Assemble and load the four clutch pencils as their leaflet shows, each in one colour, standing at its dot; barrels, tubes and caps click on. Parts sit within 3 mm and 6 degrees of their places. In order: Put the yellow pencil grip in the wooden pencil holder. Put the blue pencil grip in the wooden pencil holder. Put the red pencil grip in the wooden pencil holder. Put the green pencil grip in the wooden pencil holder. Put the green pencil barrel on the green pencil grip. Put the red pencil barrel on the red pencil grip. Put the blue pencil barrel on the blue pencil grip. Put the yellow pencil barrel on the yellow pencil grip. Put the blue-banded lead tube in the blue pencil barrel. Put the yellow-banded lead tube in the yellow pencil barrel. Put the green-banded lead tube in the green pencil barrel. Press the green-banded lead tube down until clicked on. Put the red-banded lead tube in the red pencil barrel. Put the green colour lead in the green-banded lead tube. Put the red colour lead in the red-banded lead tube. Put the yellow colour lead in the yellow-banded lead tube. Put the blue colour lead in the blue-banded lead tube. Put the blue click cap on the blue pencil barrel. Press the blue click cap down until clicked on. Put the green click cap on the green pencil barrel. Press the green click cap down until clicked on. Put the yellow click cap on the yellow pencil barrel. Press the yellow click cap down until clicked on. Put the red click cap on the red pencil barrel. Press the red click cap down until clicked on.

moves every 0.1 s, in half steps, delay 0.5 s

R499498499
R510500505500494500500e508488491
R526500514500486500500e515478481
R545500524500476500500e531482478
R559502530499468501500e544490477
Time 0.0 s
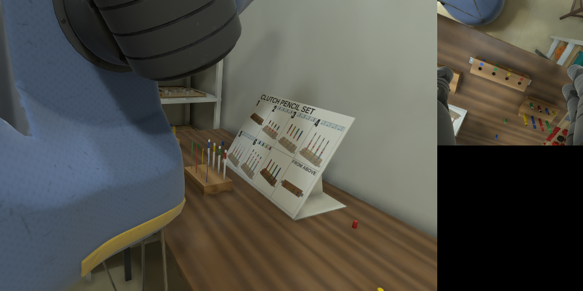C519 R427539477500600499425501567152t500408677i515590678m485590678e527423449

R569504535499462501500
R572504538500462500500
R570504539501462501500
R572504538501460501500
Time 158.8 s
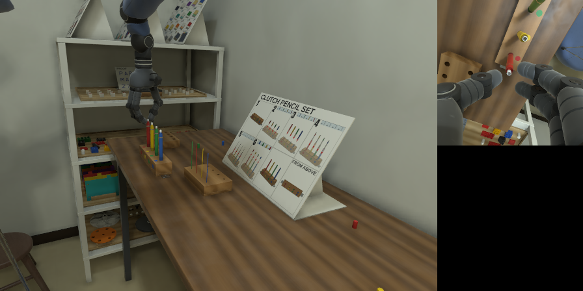C519 R436565508501600501435502424018t500478677i515519678m485518678e489436423

R505486519
R505496522
R503504515
R499508507
R497508500
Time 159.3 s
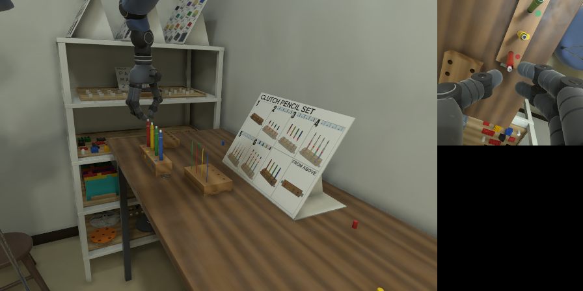C519 R436561509501600501435502424018t500478677i515519678m485518678e489433422

R496506499
hold
Ri500501501
Ri500502501
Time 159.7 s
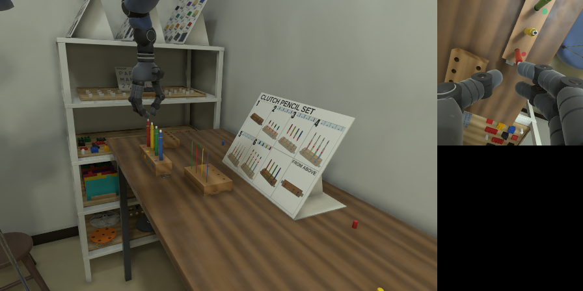C519 R438561512501600501435501424018t500478677i515519678m485518678e488434424

Ri500504502
Rt500504500i500500501m500499500
R497490500t500504499i500498500m500497499
R498478499t500509497i500493498m500492498
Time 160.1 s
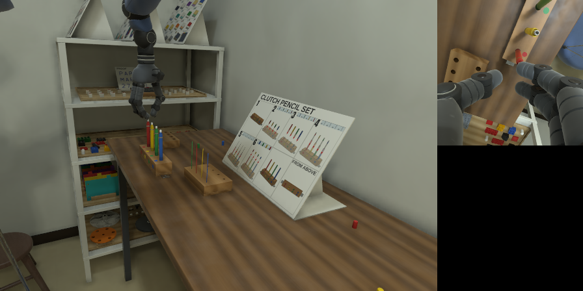C519 R437562512501600501435502424018t500478677i515517678m485518678e488434424

R505468494t500513495i500489496m500489496
R513466485t500499501i500502500m500502501e505478475
R526478469i500505502m500505502
R540490455
R554500438
R565500429e543500424
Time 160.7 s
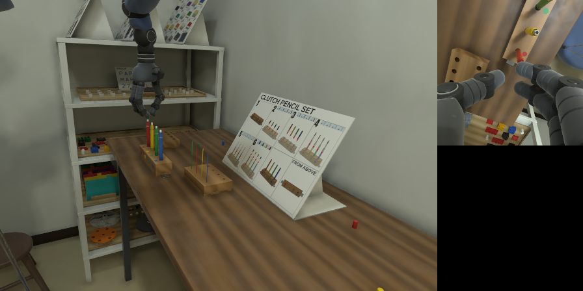C519 R438559512501600501435502424007t500484675i515514677m485514677e488432422

R571500421497500500500e542498415
R572498420e540502411
R572502420e540506408
R572506420e537508409
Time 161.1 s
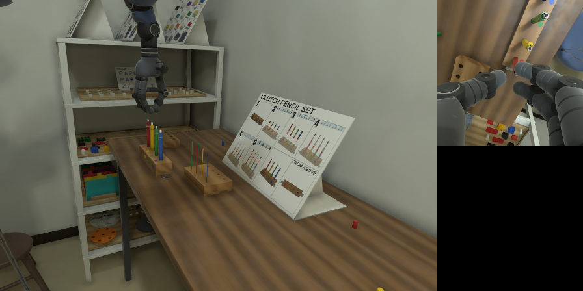C519 R446556503501600501435502424012t500482676i515516678m485516678e493430412

R569510424e532512415
R562514429497500500500e529516422
R552514441e523516438
R541516454e518516450
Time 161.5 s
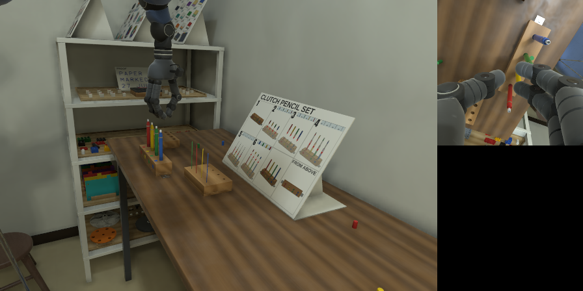C519 R460556488501600501435501424012t500482676i515516678m485516678e502430393

R527520468e514518468
R516522477e511518481
R509516489
R501508496
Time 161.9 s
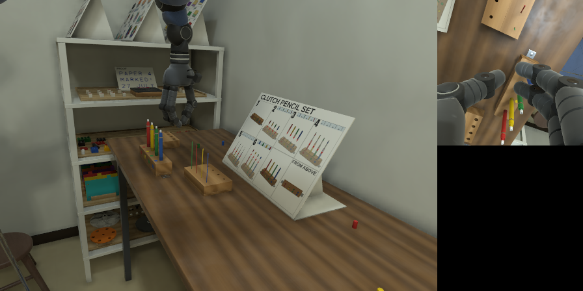C519 R474559473500600500435500424012t500482676i515516678m485516678e508432376

R497502500
hold
hold
R497498500
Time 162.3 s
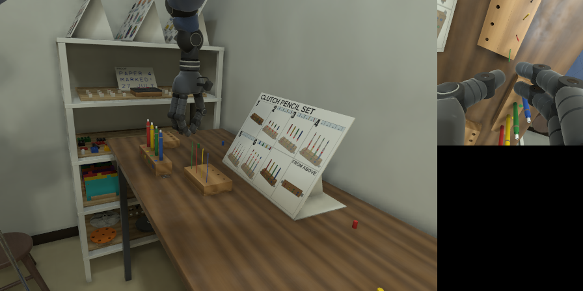C519 R480564467500600500435500424012t500482676i515516678m485516678e510435371

hold
hold
R497510500
R497520500
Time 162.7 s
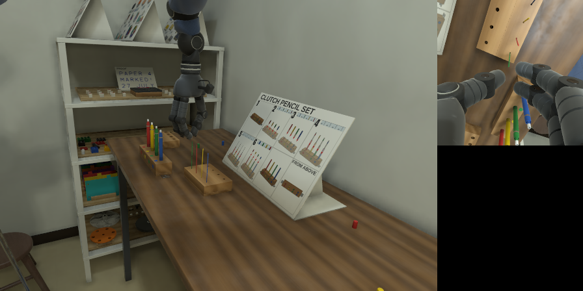C519 R481565466500600500435500424012t500482676i515516678m485516678e510435371

R499528502
R499526502
R499524502
R497520500
R497512500
R497504500
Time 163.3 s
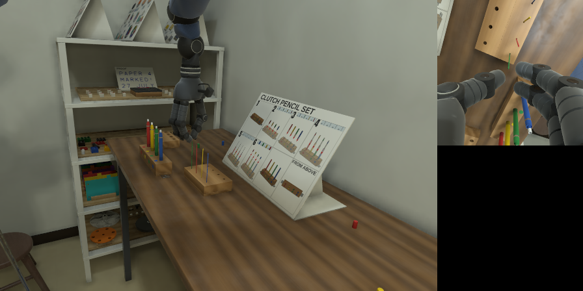C519 R481569467500600500435500424012t500482676i515516678m485516678e511438372

hold
hold
Rt500509499i500490497
hold
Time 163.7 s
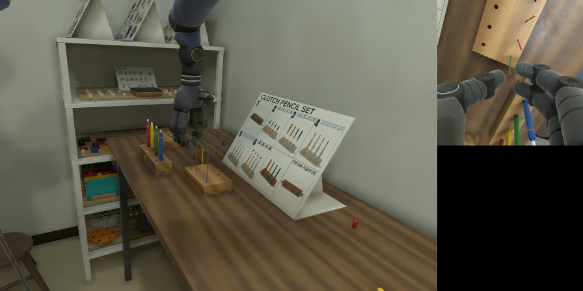C519 R481573467500600500435500424012t500482676i515516678m485516678e512441374

Rt500507499
Ri500496499
hold
hold
Rt500501500i500498499
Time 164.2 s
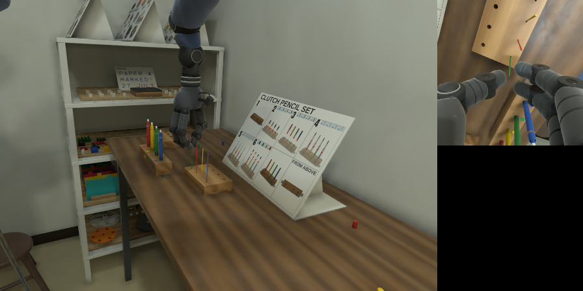C519 R481574467500600500435500424003t500488676i515510676m485516678e512441374

Ri500497499
Rt500502501i500496499
hold
Rt500502500
Rt500500499i500500499
